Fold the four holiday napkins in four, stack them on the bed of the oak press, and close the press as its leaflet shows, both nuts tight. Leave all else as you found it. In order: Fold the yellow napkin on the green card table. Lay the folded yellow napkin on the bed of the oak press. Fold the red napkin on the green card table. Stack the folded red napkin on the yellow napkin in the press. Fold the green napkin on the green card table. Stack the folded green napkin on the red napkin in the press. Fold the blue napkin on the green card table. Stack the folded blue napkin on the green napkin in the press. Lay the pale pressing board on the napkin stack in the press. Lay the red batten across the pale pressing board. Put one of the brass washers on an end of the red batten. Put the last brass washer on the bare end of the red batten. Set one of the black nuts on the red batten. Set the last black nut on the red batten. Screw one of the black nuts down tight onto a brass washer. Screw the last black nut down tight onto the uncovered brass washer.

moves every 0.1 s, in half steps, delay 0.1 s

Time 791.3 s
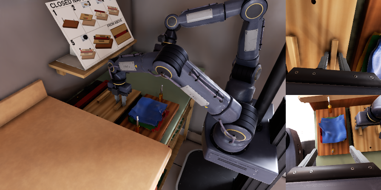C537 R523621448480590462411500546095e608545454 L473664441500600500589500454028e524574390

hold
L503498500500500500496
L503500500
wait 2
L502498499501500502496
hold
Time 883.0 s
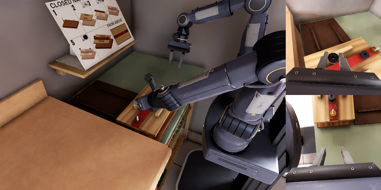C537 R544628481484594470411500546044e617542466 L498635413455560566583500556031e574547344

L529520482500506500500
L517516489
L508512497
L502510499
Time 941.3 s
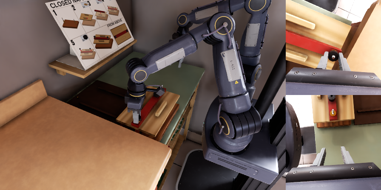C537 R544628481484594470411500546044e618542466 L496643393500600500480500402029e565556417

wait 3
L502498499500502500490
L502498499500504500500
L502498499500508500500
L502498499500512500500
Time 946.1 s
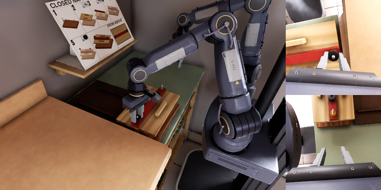C537 R544628481484594470411500546044e618542466 L496643393500600500432500427030e565554414

hold
hold
hold
hold
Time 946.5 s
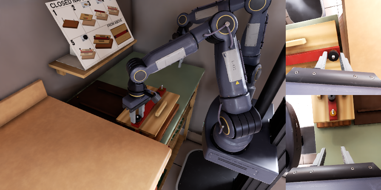C537 R544628481484594470411500546044e618542466 L496643393500600500431500427044e565554414

hold
hold
hold
L503476498
L503454498e515502509
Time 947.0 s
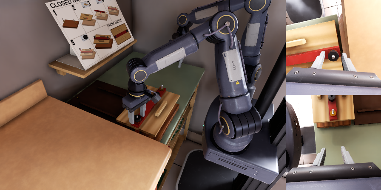C537 R544628481484594470411500546044e618542466 L496643393499600500431500428050e565554414

L503442500e515508519
L502444496e510502510
L499446460e498498497
L497452424e482498486
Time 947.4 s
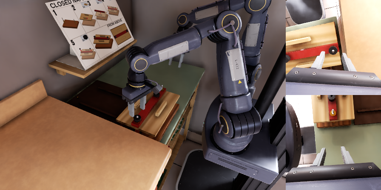C537 R544628481484594470411500546044e618542466 L496631392499600500431500428050e569554415

L496456407e469502483
L498456406e466500479
L498456406e466496469
L496460407e458502472
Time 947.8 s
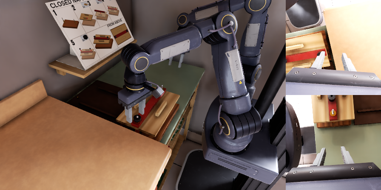C537 R544628481484594470411500546044e618542466 L495621373499600501431500428050e564554412

L496468410e457504467
L497478414e456506469
L497482414e453510468
L496484417
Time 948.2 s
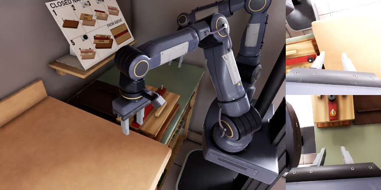C537 R544628481484594470411499546044e618542466 L494615354499600501431500428050e555554405

L495484415
L496484422
L499490450
L501496482
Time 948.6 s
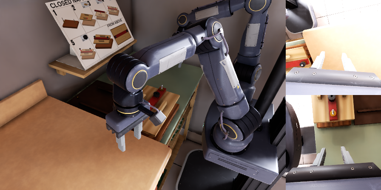C537 R544628481484594470411499546044e618542466 L492612337499600501431500428050e548554394

hold
L501498502
R500498497502498499500
R495498484506488498500
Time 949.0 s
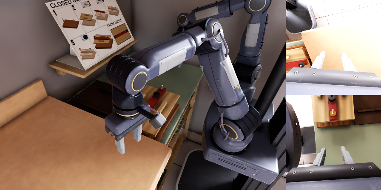C537 R544628481484594470411500546044e618542466 L492612336499600501431500428050e547554392

R487496470512476499500 L503498500
R481496462514468499500
R479496460517468499500
R482496463516470498500
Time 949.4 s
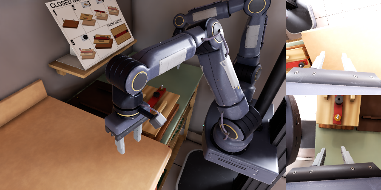C537 R540628474490597476404498529044e615543462 L492612336499600500431500428050e547554392

R481494462516468498500e477508464
R479494463516468498500e476510463
R479496463516468498500e479510466
R482496463516470498500e481510469
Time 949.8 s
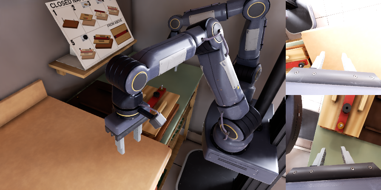C537 R536627466496599487400497506044e610544455 L492612336499600500431500428050e547554392

R479494463514468499503e483510468
R479494463514468499500
R479496463514468499500
R478506459510466500500
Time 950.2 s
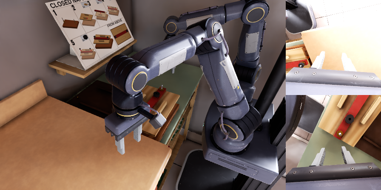C537 R531626458500600497401499483047e606547448 L492612336499600500431500428050e547554392

R476516453503464500500
R473522452500462500500
R475522454500464500500
R475524451500462500500e473520481
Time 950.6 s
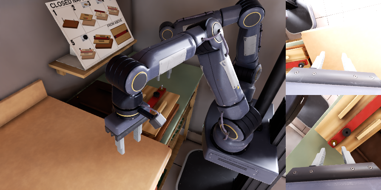C537 R525630449501600500410501457047e601549445 L492612336499600500431500428050e547554392

R475524451498462501500e471520479
R473522452498464501500
R476520456498466501500
R485512471501478502500
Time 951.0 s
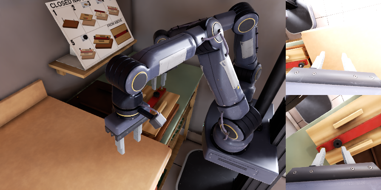C537 R519635438501600500424501435047e595553441 L492612336499600500431500428050e547554392

hold
R503498500498498501500
hold
hold
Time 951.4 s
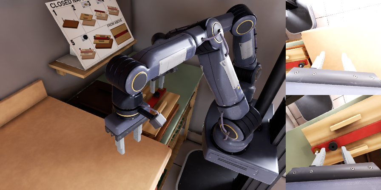C537 R518636436500600500429500429047e593555440 L492612336499600501431500428050e547554392

hold
hold
hold
R504498502
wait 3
R503510500500506500500
R503520500500514500500
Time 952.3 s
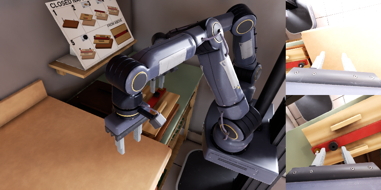C537 R518636436500600500429500430047e593555440 L492612336499600500431500428050e547554392

R503524500500516500500
R501524502500516500500
R503524500500516500500
R503522500501514502500
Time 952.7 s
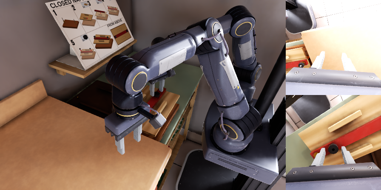C537 R518641436500600500421500438047e592556439 L492612336499600501431500428050e547554392

R503514500501508502500
hold
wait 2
R503498500500500500460
R503498500500500500460
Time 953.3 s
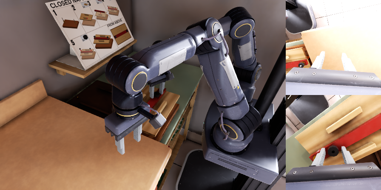C537 R518644436500600501418500443047e591557438 L492612336499600501431500428050e547554392

R501498502500500500460
R501498502500500500460
R504498502500500500469
hold
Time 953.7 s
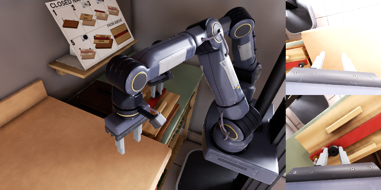C537 R518644436500600501418501443030e591557438 L492612336499600500431500428050e547554392

R503498500
hold
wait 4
R504484505498492501500
R506468508498484501500e510492510
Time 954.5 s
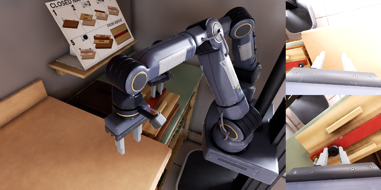C537 R518644436500600501418501442030e591557438 L492612336499600501431500428050e547554392

R507458509500480500500
R507460509502478499500
R512470519500476500500
R519484531500476500500
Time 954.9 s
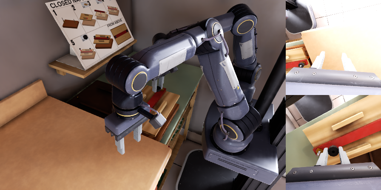C537 R519636438500600501428501431030e594555440 L492612336499600500431500428050e547554392

R522490538500474500500
R522490538500474500500
R523494540500472500500
R522500538500472500500e513488523
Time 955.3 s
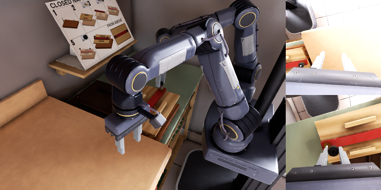C537 R523634445500600501442500418030e597551447 L492612336499600501431500428050e547554392

R515502526500480500500
hold
hold
hold
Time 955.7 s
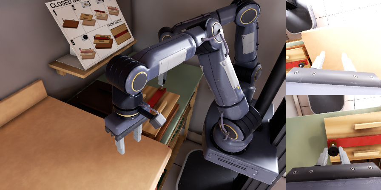C537 R525634450500600501452500412030e599549450 L492612336499600501431500428050e547554392

R503504500
R504510502
R504510502
R501508502
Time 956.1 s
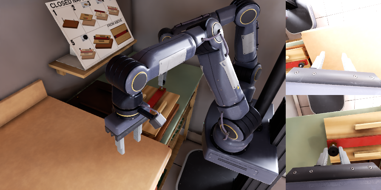C537 R525636450500600501452501412030e599549450 L492612336499600501431500428050e547554392

R501508502
R503508500
R503506500
hold
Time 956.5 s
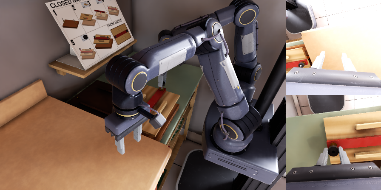C537 R525638450500600501452500412030e598550450 L492612336499600500431500428050e547554392

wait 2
R503502500
R503506500
R503508500
R503508500
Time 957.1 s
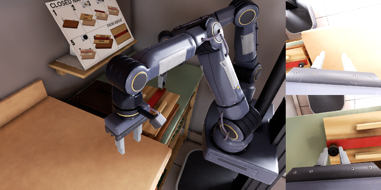C537 R525639450500600501452501412030e598550450 L492612336499600500431500428050e547554392

R503508500
R503508500
R501508502
R501506502
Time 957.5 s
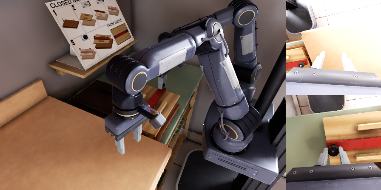C537 R525641450500600501452501412030e597550450 L492612336499600500431500428050e547554392

hold
R503500500
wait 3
R502502499500506500500
R502502499500542500500
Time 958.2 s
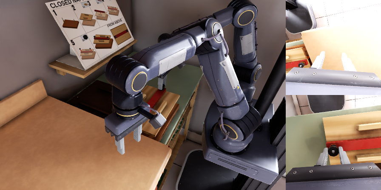C537 R525641450500600501452501412030e597550450 L492612336499600500431500428050e547554392

R502502499498580501500e500508464
R503502500500600500500
R503502500500604500500
R503502500501604502500e499514456
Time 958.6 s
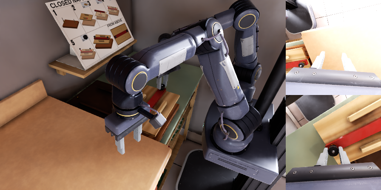C537 R525642450500600500417501444030e597552444 L492612336499600500431500428050e547554392

R503502500501606502500
R503502500501606502500e498520451
R503502500498606501500
R503502500498606501500e496524455
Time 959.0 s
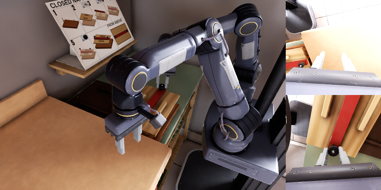C537 R525642450500600501401500515030e597554435 L492612336499600500431500428050e547554392

R503502500501604502500
R503502500501604502500
R503502500501606502500e494530456
R503502500500606500500
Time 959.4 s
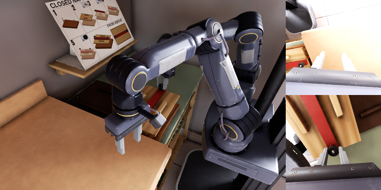C537 R525642450500600500438500579030e597559427 L492612336499600500431500428050e547554392

R503502500500606500500e491534456
R503502500501606502500
R503502500501606502500
R503502500500606500500e490536465
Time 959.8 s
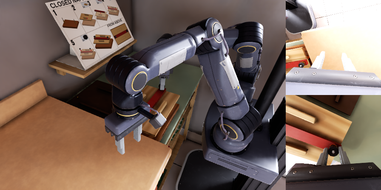C537 R525642450500600500509500600030e595565419 L492612336499600500431500428050e547554392

R503502500500604500500
R503502500501604502500e490538467
R503502500500604500500
R503502500500606500500e489540473
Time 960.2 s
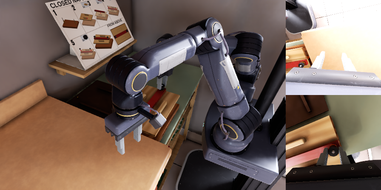C537 R525642450500600500575500567030e593572412 L492612336499600500431500428050e547554392

R503502500500606500500
R502502499500606500500
R502502499501602502500e488536479
R502502499501604502500
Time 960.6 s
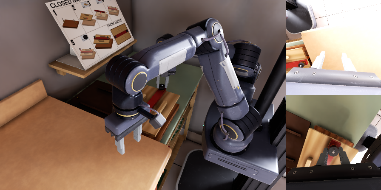C537 R525642450500600500600500497030e591579408 L492612336499600500431500428050e547554392

R502502499500606500500e487538483
R502502499498604501500
R502502499501604502500e496512495
R502502499500604500500
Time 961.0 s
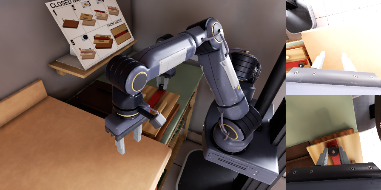C537 R525642450500600500571500429030e589586405 L492612336499600501431500428050e547554392

R502502499498600501500e501498502
R502502499501564502500e504492502
R502502499501524502500
hold
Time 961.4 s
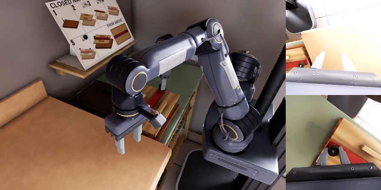C537 R525642450500600501515500401030e589585405 L492612336499600500431500428050e547554392

hold
R502502499498500501510
hold
hold
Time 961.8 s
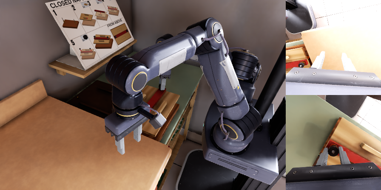C537 R525642450500600500513500401030e590584405 L492612336499600501431500428050e547554392

hold
hold
hold
R502498503500492500500
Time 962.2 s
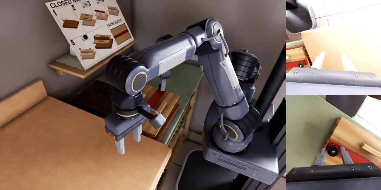C537 R525642449500600500513500401040e590585405 L492612336499600500431500428050e547554392

R502498503500456500500
R503500500500418500500e509478511
R503498500500396500500
R503498500500392500500e511468517
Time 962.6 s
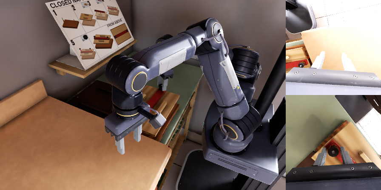C537 R525642450500600500550500414040e590582406 L492612336499600501431500428050e547554392

R503498500500392500500
R503500500500394500500e509470518
R501498502500392500500
R501498502500392500500
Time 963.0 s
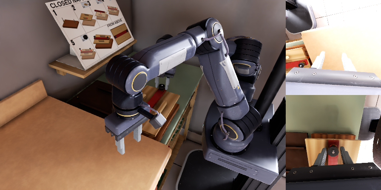C537 R525642450500600500597500474040e593575411 L492612336499600501431500428050e547554392

R503498500500392500500e509468528
R504498502500394500500
R504498502500390500500e506470531
R501498502500392500500
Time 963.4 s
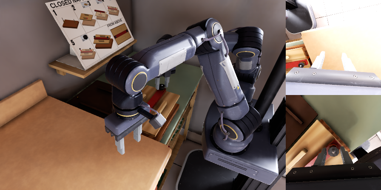C537 R525642450500600500586500551040e595567417 L492612336499600501431500428050e547554392

R503500500500394500500
R503498500500392500500e504472538
R503498500500394500500
R503498500500392500500
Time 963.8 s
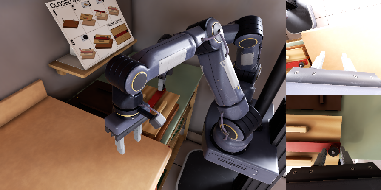C537 R525642450500600500525500597040e596561424 L492612336499600501431500428050e547554392

R501498502500394500500e502478542
R501498502500392500500
R503500500500392500500e501482540
R503498500500394500500
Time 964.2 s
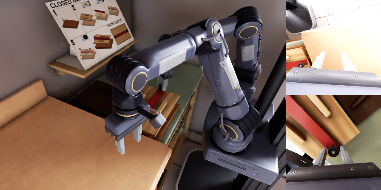C537 R525642450500600500449500586040e597556434 L492612336499600501431500428050e547554392

R503498500500392500500
R503498500500392500500e499486541
R503500500500394500500
R503500500500394500500
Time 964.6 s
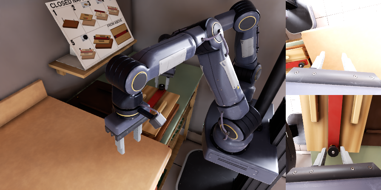C537 R525642450500600500403500524040e597552443 L492612336499600501431500428050e547554392

R502498503500394500500e497494538
R502498503500394500500
R503498500500394500500
R503498500500392500500e495496539
